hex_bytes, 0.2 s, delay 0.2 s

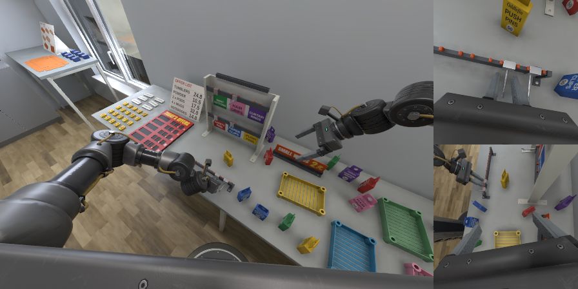R 317 423 357, -54 82 18, 31 0 95, 110. L -14 657 333, 33 82 47, 82 0 -57, 25. Base. Camera 692, 0 76 65, 100 0 0

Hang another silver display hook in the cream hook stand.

8008008008008008000007F77FE80C800800800FFF800800800
